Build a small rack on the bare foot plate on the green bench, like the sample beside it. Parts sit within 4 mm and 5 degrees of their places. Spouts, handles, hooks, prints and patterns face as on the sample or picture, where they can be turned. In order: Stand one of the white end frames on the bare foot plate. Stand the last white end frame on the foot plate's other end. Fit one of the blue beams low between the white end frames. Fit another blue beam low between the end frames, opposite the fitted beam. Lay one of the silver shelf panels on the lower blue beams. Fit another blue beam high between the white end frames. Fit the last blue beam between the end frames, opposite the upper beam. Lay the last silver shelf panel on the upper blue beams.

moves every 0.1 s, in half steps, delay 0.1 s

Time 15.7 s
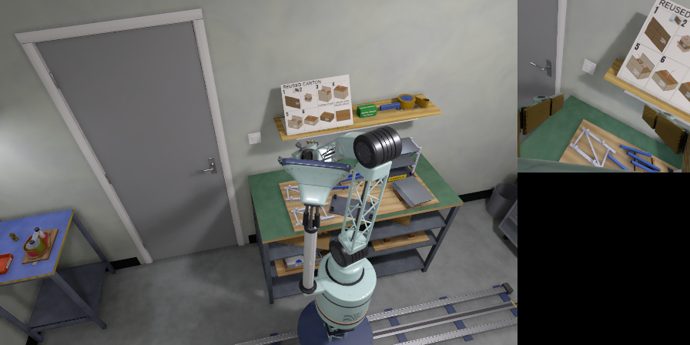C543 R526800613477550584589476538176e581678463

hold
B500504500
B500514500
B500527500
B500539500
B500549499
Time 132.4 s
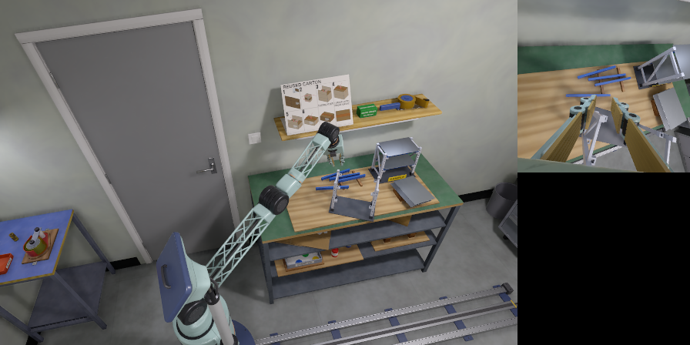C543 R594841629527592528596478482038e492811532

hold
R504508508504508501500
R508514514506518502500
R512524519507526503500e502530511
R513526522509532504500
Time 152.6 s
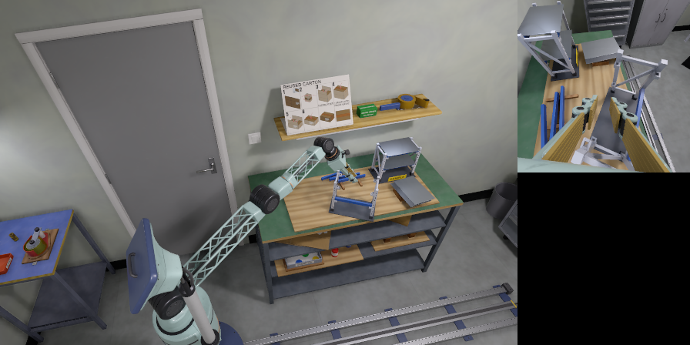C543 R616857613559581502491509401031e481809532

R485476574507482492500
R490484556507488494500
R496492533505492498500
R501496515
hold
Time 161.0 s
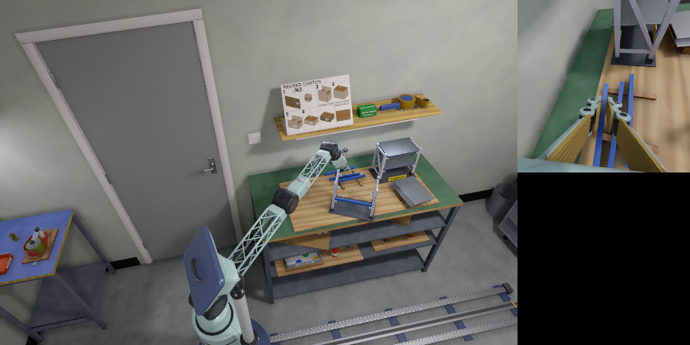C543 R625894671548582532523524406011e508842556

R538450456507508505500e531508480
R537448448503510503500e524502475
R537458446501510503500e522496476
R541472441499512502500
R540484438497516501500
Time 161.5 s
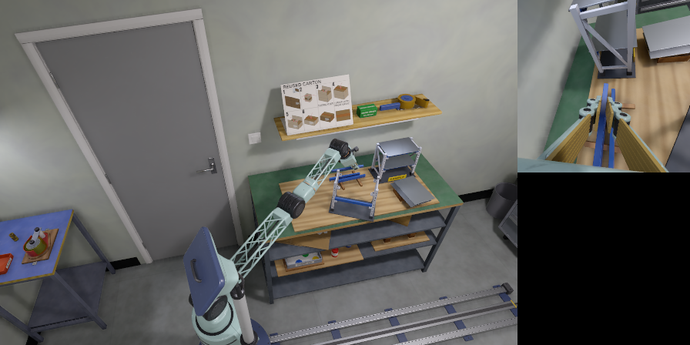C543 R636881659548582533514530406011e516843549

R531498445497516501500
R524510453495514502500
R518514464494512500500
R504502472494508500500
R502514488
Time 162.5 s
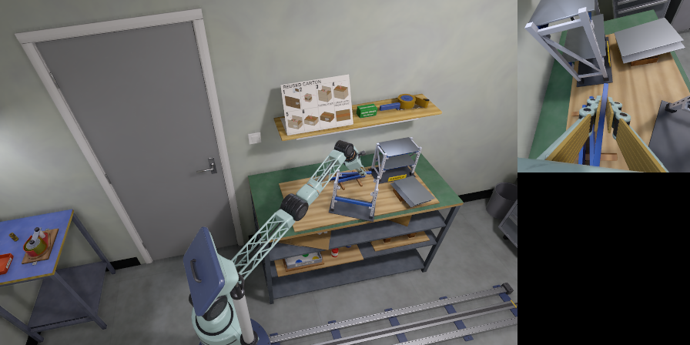C543 R643882645550583523500527404011e520844546

hold
R500492500e499476497
R500478500e499460497
R498458499e499444497
R498450499e498430495
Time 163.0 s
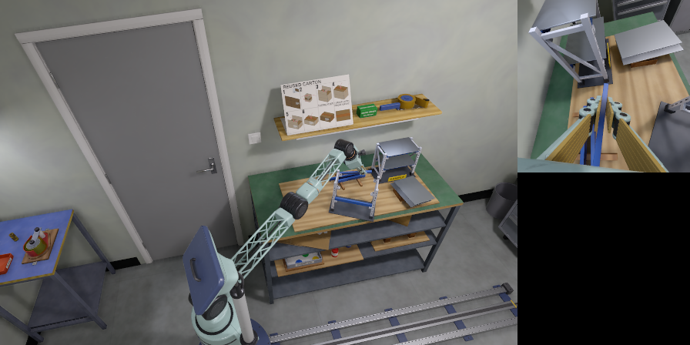C543 R644879645551583523500527404011e520840545

R498450499e498432495
R500454500e499448497
R500456500e501458498
R500458500e501460498
R500460500e501460498
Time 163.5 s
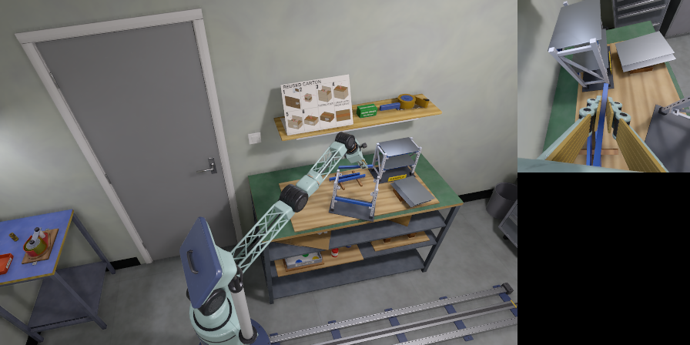C543 R643866645550583523500527404011e519825545

R500460500e501460498
R500462500e500464500
R500472500e505490504
R500488500e507506505
hold
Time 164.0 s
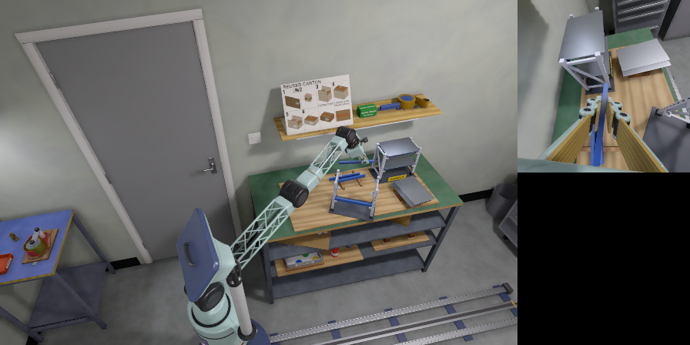C543 R643856645550583523500527404011e519816545

hold
hold
hold
B501499500
B509494500
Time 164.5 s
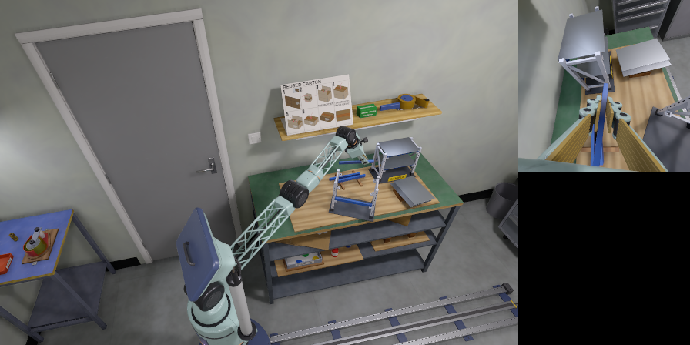C543 R643857645550583523500527404011e519817545

B520486500
B530480500
B532479500
B523484500
B510493500
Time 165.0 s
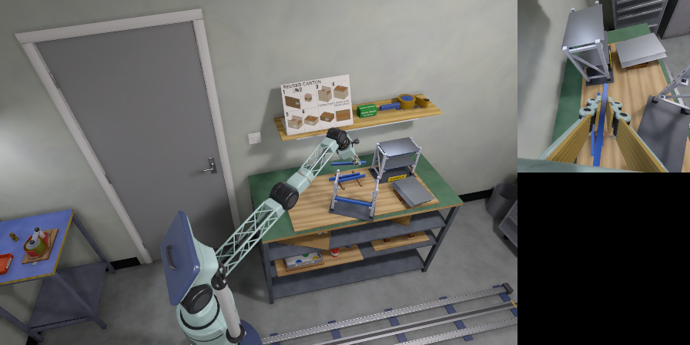C543 R628856643551583523500527404011e506817543

R501502496499500502500
hold
R499496497
hold
hold
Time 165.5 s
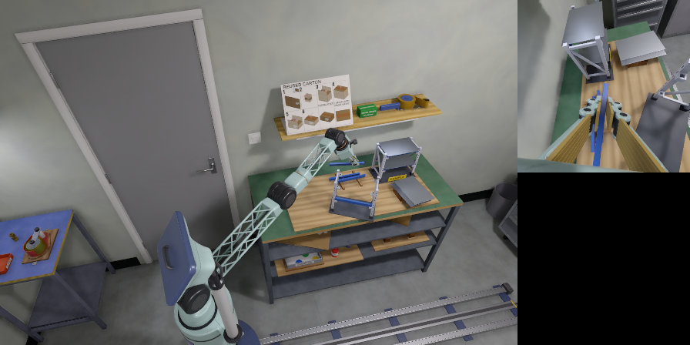C543 R627857642550583523500527404011e503815543

R501500496
R507508481497506501500
R513520464496514500500
R519528443491522501500
R526542431489528500500
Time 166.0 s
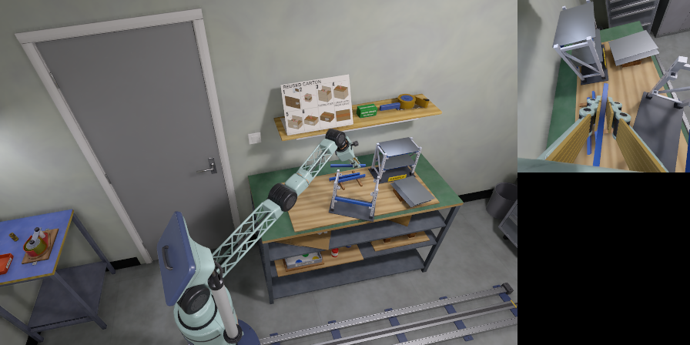C543 R629859637551584518494525403011e504819543

R520532424487528500500e500488494
R521538433489526500500e502480490
R513540430487526500500e494446487
R511538431490526498500e496462492
R506540438490524498500e501502496
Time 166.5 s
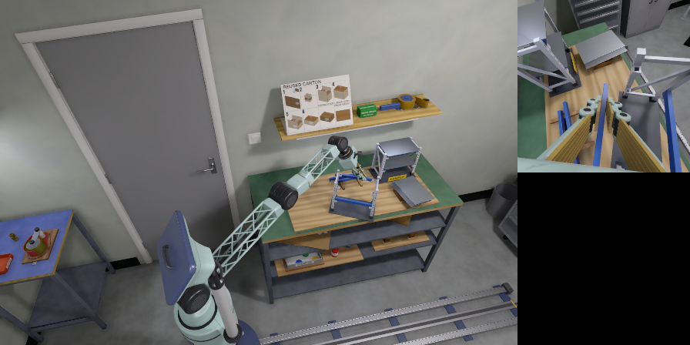C543 R635871617554584496468516407011e505812540

R504534455492518499500e504524501
R498518471494512500500
hold
hold
hold
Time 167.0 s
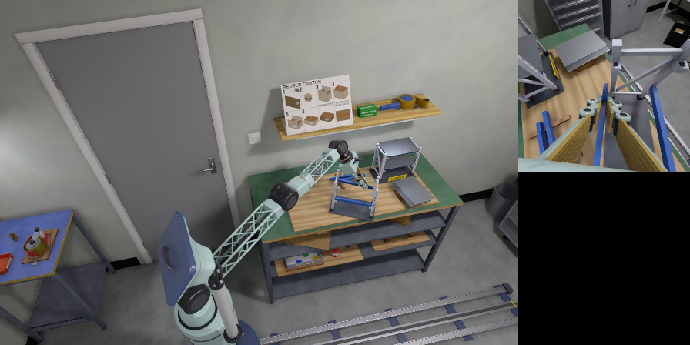C543 R636876611553584487459512410011e505815540

hold
R498498489497500501500
R495494479495502502500
R496494477494502504500
R497500480494500504500
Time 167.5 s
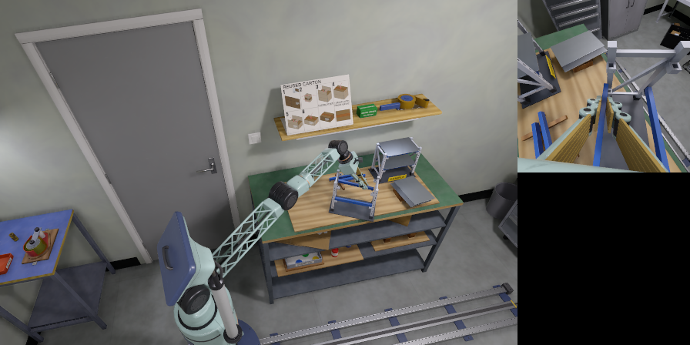C543 R635875608552584485459509409011e506816540

R499506485495498502500
R498496493496496500500
R503502497495494502500
R500502496492492504500
R497502497493492502500e498494499
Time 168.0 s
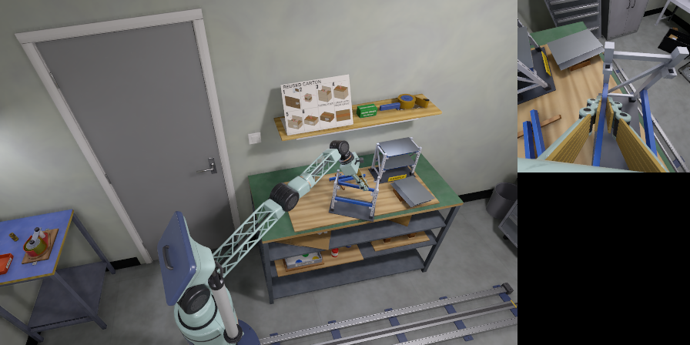C543 R636876605551584483462504408011e506816540

R496504499495494502500
R496496500497496501500
hold
hold
hold
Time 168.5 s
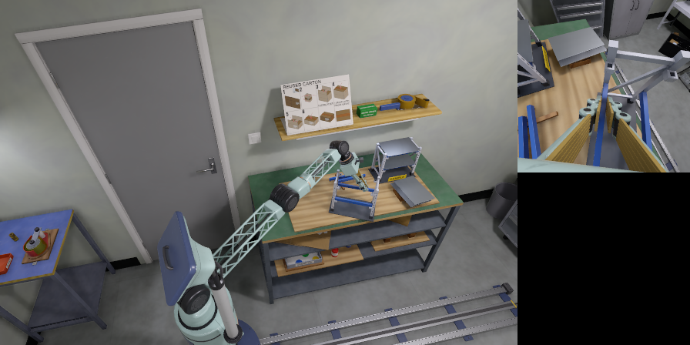C543 R635876605551584482466500406011e506818540

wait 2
R500502500
R500504500
R500506500e496486494
R498506499e497488497
R500506500e498500495
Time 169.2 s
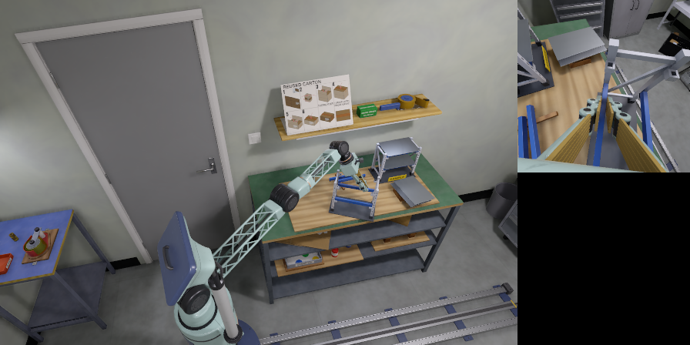C543 R635877605551584482466500406011e506817540

R500508500e499508497
R500510500e499510497
R500508500e499508497
R500508500e499508497
R500508500e499510497
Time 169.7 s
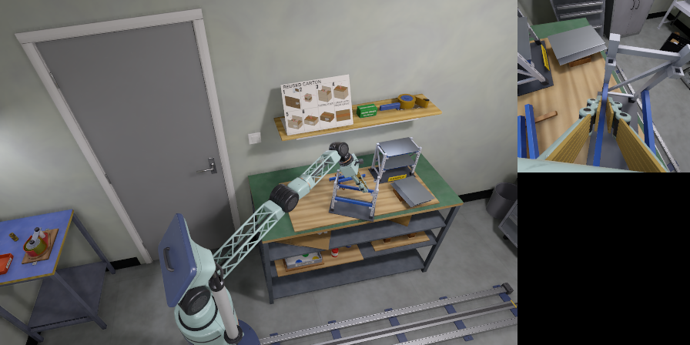C543 R635879605551584482466501406011e506818540

R498506499e501508498
R498506499e498506499
R500504500e499504497
R500502500e499502497
Re498504499
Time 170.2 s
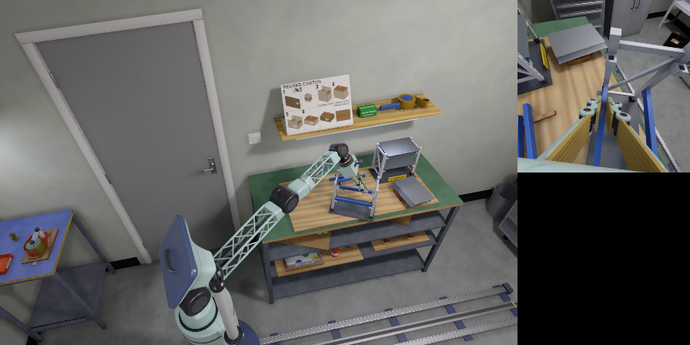C543 R635881605551584482466501406011e506820540

hold
hold
R500500500500500500520
hold
hold
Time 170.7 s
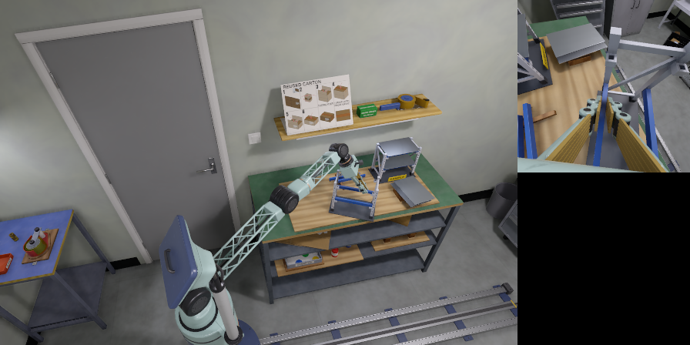C543 R635881605551584482466501406012e506820540

hold
hold
hold
hold
R500484500
R500460500501500498500
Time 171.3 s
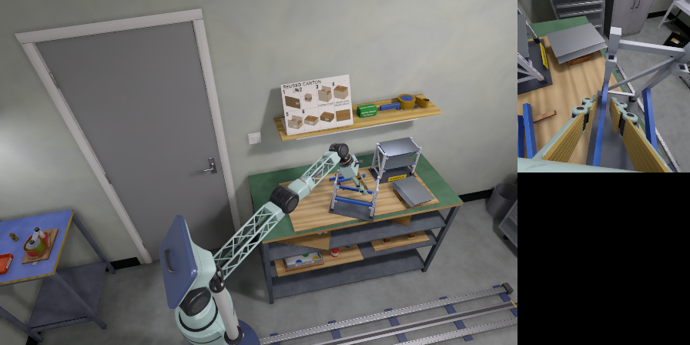C543 R635881605551584482466501406031e506820540

R498434499500500496500
R496410499500498494500
R497402501501498492500
R497394497499498491500
R499420504497490497500
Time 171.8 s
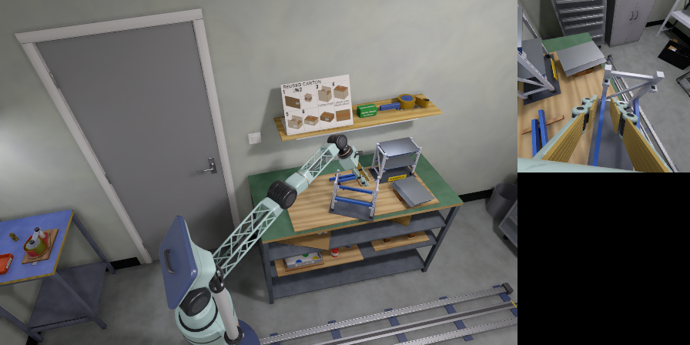C543 R635859605556581483467503406031e503810539

R500452504493480502540
R499474504491474507540
R497488507490470509540
R497494507491468512540
R494488504491466512540
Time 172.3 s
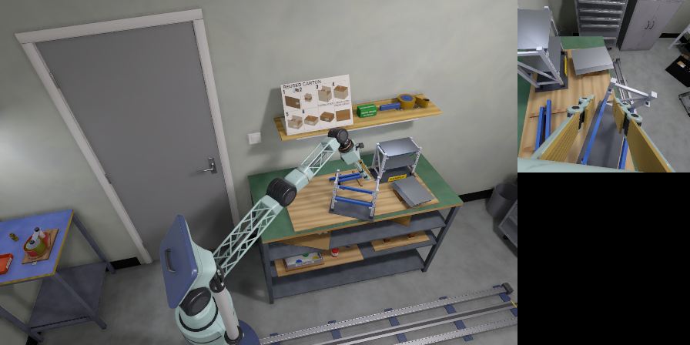C543 R634849606555583489489494401051e503803537

R496494505493466512540
R493494502493468512540
R494494500494468511540
R496500499494466511540
R492492493494466511540
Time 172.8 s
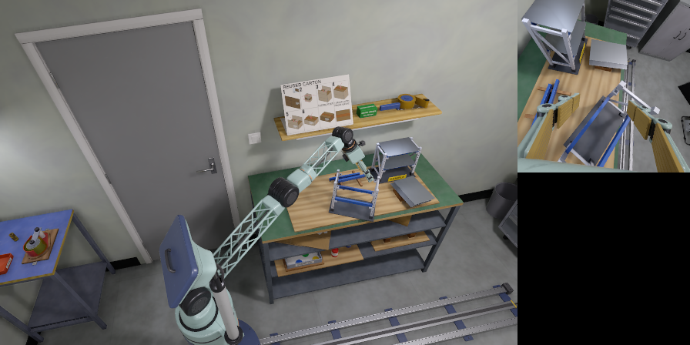C543 R633848607548588499521487403123e505799532

R496498499496466511539
R494502498496466511500
R494500493495466509500
R491502495495468507500
R489498494495470507500
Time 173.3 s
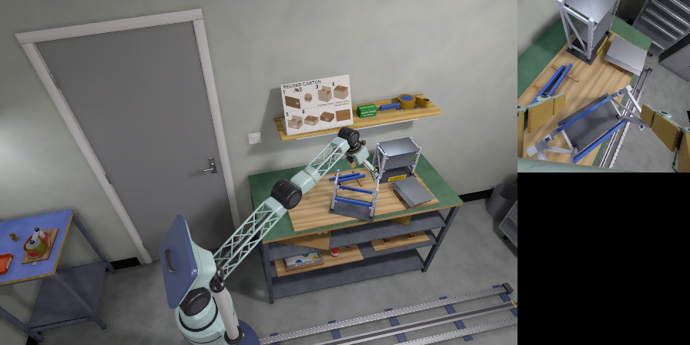C543 R631847606539592508552485416169e508797528

R493500497496476505500
R496508499498482506500
R495500496499490504500
hold
hold
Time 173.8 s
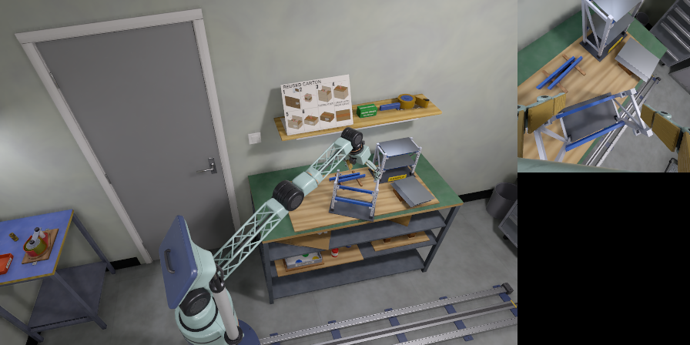C543 R630847605534593512567485427169e510797525

hold
hold
B497502500
B491506500
B483512500
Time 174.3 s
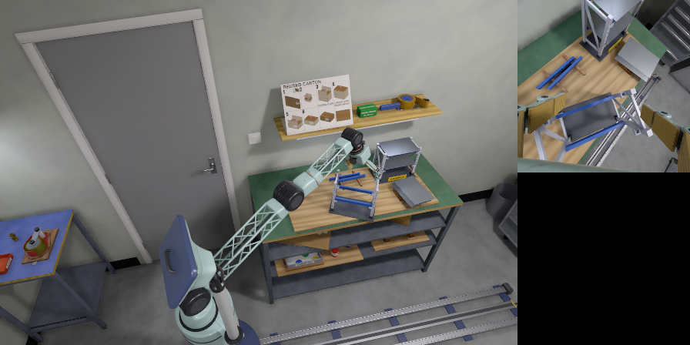C543 R630847605534593512567485427169e511798525

B475517500
B468521500
B461526500
B456530500
B451533501
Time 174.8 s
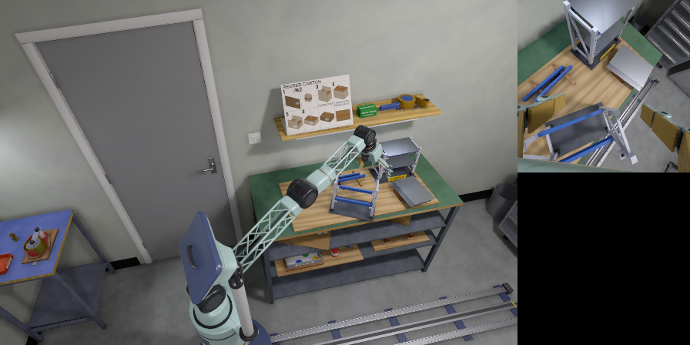C543 R650847609535593512567484427169e528798528

B448535501
B445537500
B444537500
B444538500
B445538500
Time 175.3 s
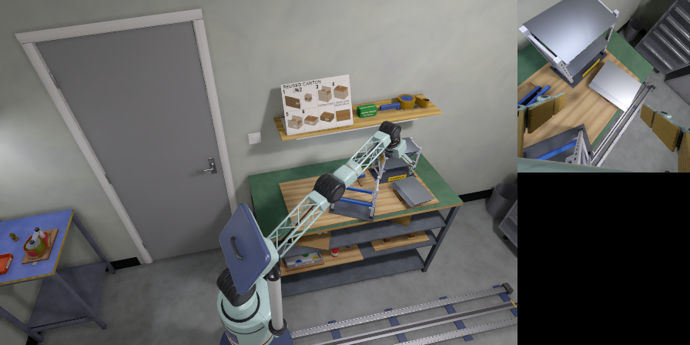C543 R685847614534593512567485427169e563798533

B446536500
B449533501
B454531501
B460528500
B466523500
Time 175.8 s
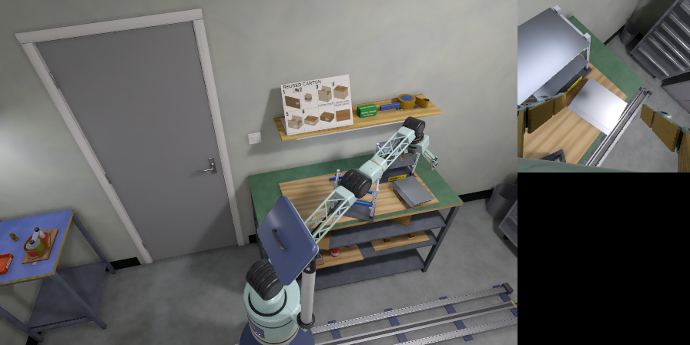C543 R718847620534593512567485427169e597798539

B472518500
B479514500
B487509500
hold
hold
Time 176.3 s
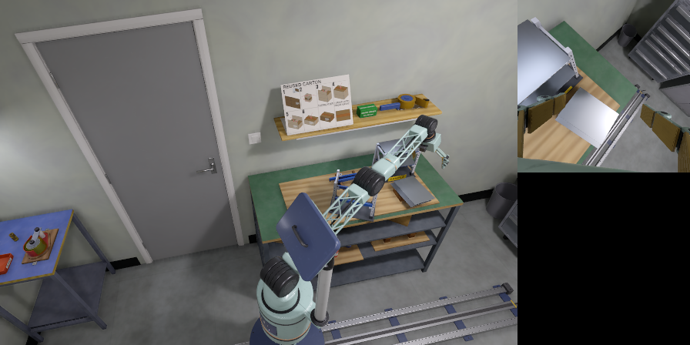C543 R732847622534593512567485427169e614799541

hold
hold
hold
hold
R500502500
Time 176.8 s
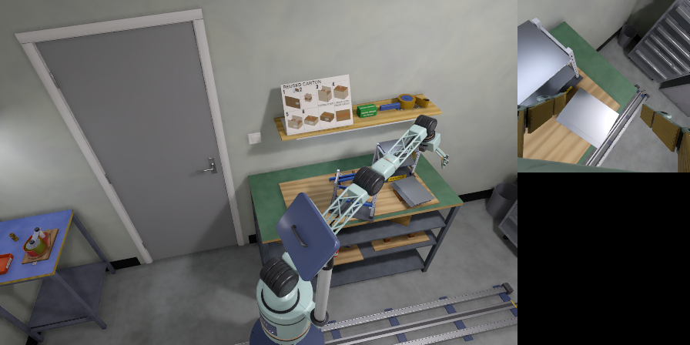C543 R732847622534593512567485427169e613798542

R500510500e500510500
R500522500e502530501
R500536500e502538501
R500530500e500532500
R500514500e500516500
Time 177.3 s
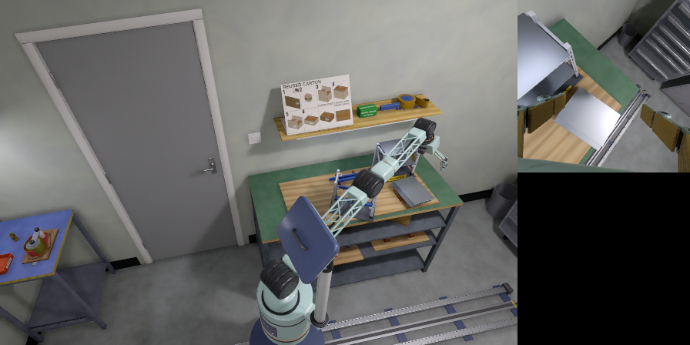C543 R732853622534593512567485427169e613803542

hold
hold
hold
hold
R499506502499496502500e514556507
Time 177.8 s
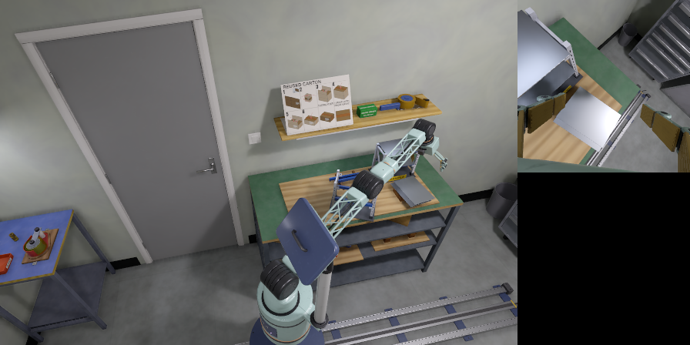C543 R732854622534593512567485427169e613805542

R497512501499490502500e526590516
R497524501497486503500e518570504
R490528498496480505500
R487534501497472507500
R489544502496466509500
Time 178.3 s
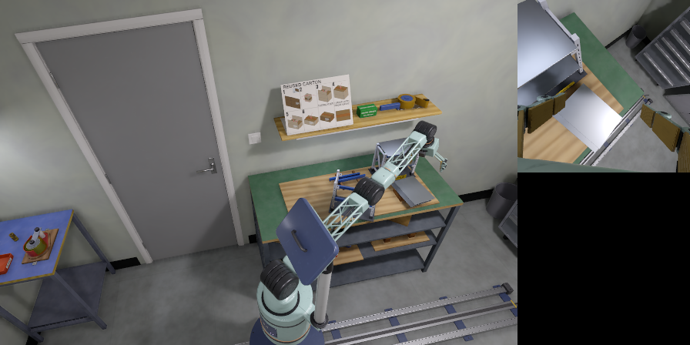C543 R731858623530594515577485438169e617819543

R489546500496464509500
R484538496499464508500
R488544498502464507500
R487552495499462508500
R485546494499462508500
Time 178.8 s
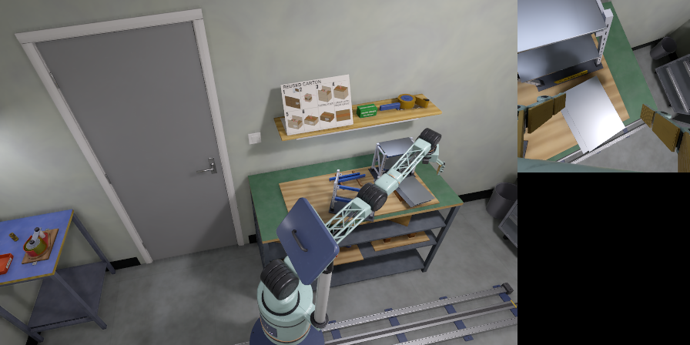C543 R728870623518596521594489468169e622828540

R481538493501464509500
R483548494501464509500
R482548491502464507500e515520489
R480540490500464504500e514524492
R482548491500466506500e507508488
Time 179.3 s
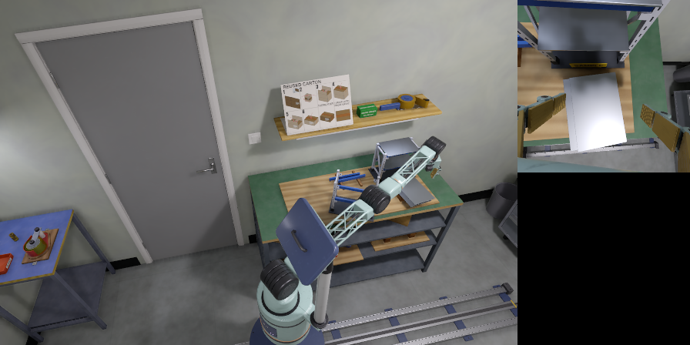C543 R723882621504597524600495503169e625828536

R476542491502468507500e506490489
R484528492500474504500e500478489
R487524495501482503500e495458492
R491508495e496458494
R498504495500498500500e499482497
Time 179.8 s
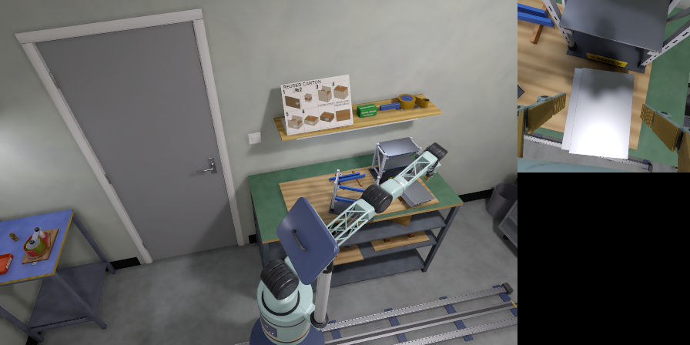C543 R719891619494597525596498527169e626825534

hold
R500498500
hold
hold
R508510490
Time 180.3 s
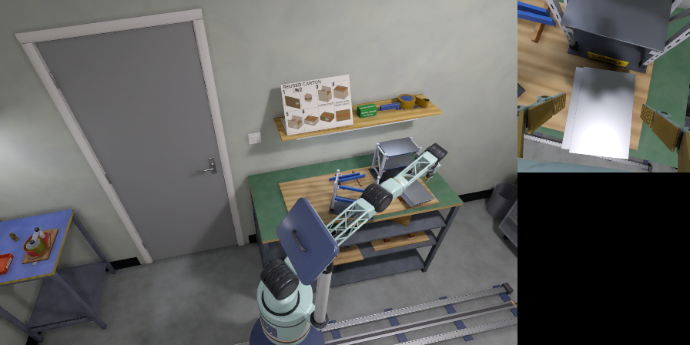C543 R719891619495597525596498528169e625822534

R516522480498500499500
R518532481
R511538487497500501500
R505534493
R503532499499500502500
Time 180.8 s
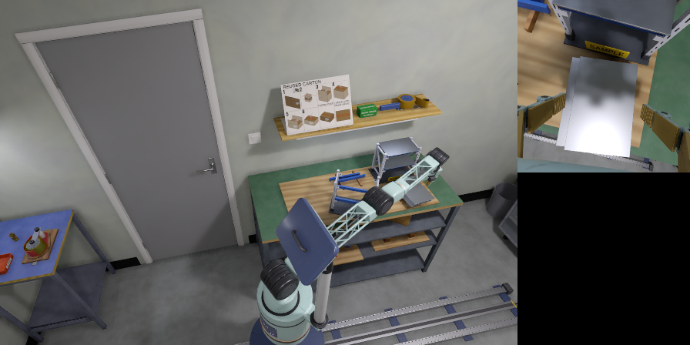C543 R722898615494597523596499527169e627827532

R498512499
hold
hold
hold
R500502500500500500460
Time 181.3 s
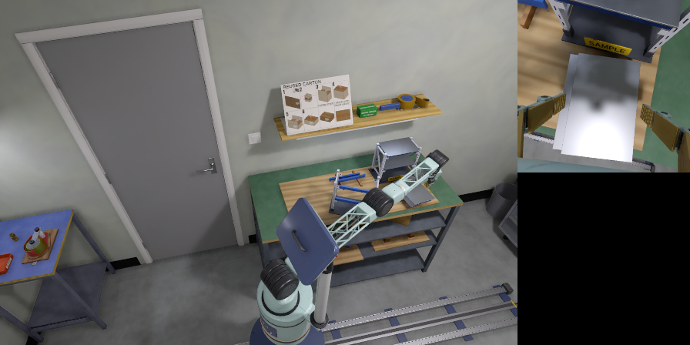C543 R722901615493597523596500528169e628829532

R500500500500500500460
R500500500500500500460
R500500500500500500460
R502500501500500500490
R502500501501500498490
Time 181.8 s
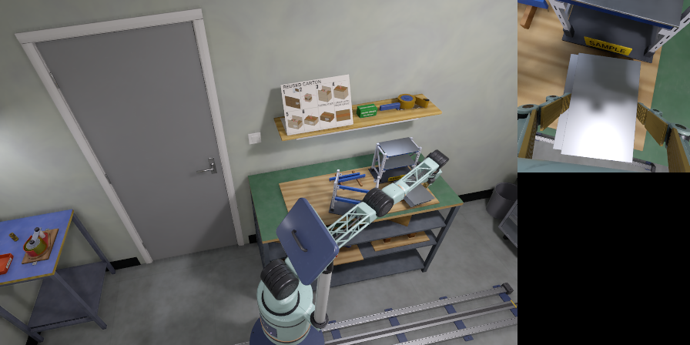C543 R722901615493597523596500527149e628831532

R502500501501500498490
hold
hold
hold
hold
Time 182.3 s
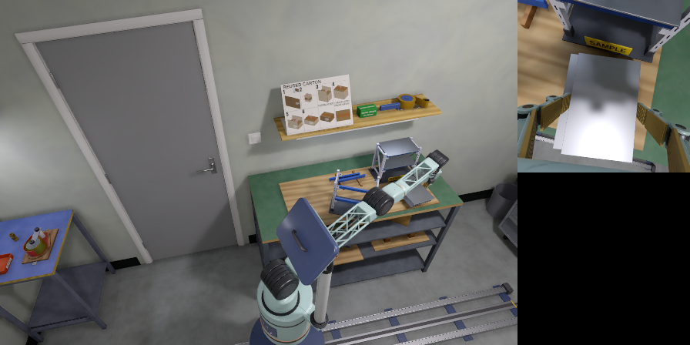C543 R721901615493597523596500527150e627828532

hold
hold
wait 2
R503500503
hold
hold
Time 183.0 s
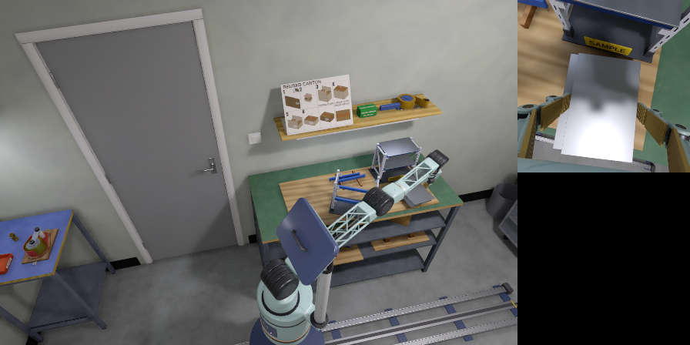C543 R722901615493597523596500528149e627828532

hold
hold
R505486504
R505470504
R500458500501500498500
